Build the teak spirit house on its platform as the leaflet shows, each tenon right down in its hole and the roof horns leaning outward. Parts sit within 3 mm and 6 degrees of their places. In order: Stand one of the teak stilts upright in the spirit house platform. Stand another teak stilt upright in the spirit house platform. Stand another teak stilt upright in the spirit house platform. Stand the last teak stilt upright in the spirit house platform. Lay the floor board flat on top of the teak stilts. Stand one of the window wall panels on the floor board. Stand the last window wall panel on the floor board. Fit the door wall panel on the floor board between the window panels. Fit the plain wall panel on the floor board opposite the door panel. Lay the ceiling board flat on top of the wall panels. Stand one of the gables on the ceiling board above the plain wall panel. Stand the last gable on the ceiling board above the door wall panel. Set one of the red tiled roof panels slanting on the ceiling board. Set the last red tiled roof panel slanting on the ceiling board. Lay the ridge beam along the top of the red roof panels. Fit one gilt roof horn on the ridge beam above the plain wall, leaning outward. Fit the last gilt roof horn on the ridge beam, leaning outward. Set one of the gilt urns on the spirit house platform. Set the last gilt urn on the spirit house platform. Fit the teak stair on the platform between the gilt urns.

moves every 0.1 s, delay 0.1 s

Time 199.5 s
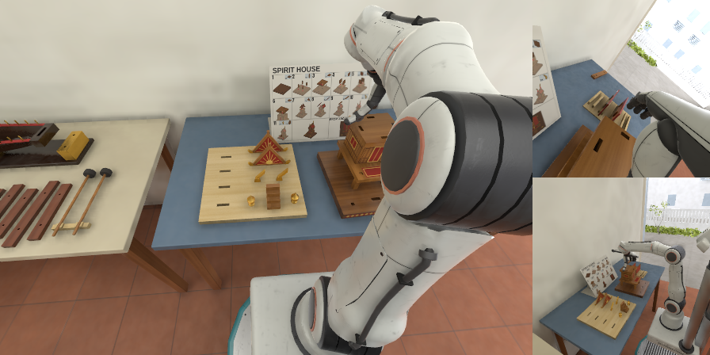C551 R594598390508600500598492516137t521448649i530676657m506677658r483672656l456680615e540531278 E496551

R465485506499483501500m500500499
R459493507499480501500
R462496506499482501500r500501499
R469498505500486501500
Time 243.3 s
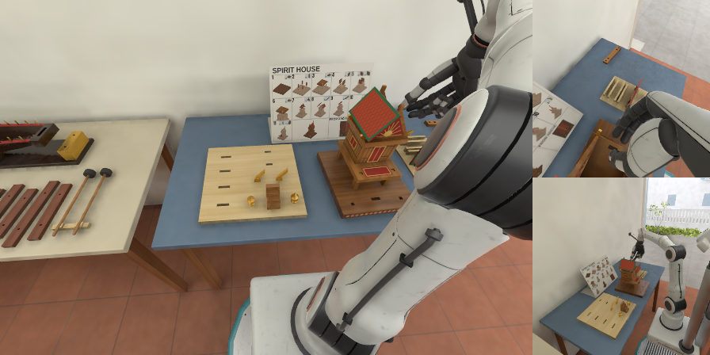C551 R609590387453584526588545513022t522545677i534588678m509588678r486557594l469555585e549532278 E496551

R500500499
hold
hold
Rt499495501i500509500m500503500
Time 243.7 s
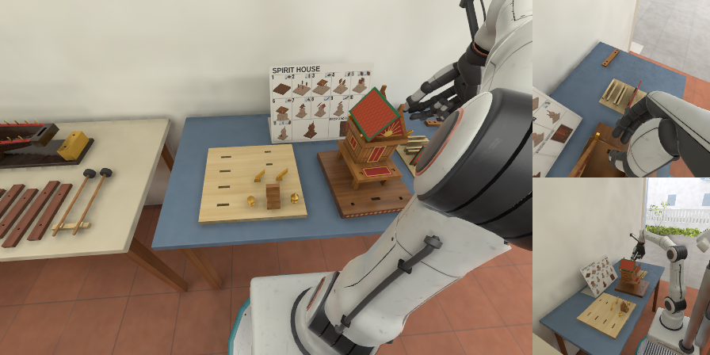C551 R610590387454585527589544512022t522545677i534588678m509588678r486557594l469555585e548532278 E496551

Rt499469504i501535500m500516501r500500508l501500503
Rt499435495i501572487m499559494r497523547l500503529
Rt500418476i499574476m498581479r495576563l494541561
Rt497439473i495555472m497569474r496616538l485600545
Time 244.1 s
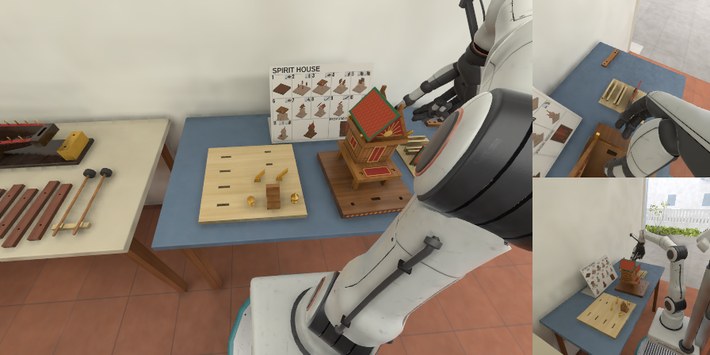C551 R610590387454585527589544512118t521497678i535643673m509629677r484566628l470555605e548532277 E496551

Rt500466477i495526482m497534480r500603499l486617497
Ri497512490m498512491r501555483l493573475
Rt503496495m499507493l501524481
Rt501500499i500500501m500501501r500501500
